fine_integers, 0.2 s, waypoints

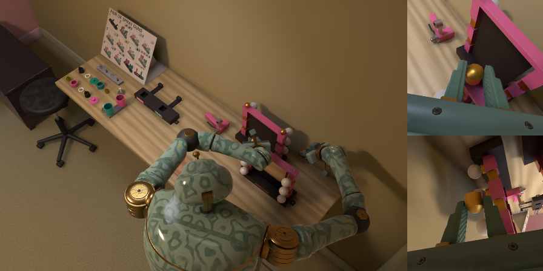R 615 -254 204, 43 51 -75, -77 63 -1, 24. L 558 -27 269, 77 31 -56, 37 -93 0, 24. Base. Camera -410 -199 1641, 54 23 -81, 34 -94 -3
61520,-25413,20426,-10542,22146,3882,2383,55825,-2689,26943,-25812,-4955,-13733,2363,0,0,0

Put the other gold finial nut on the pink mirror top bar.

58197,-25014,24865,-11597,21710,4413,0,55774,-2666,26697,-25858,-4955,-13626,42,0,-5,3
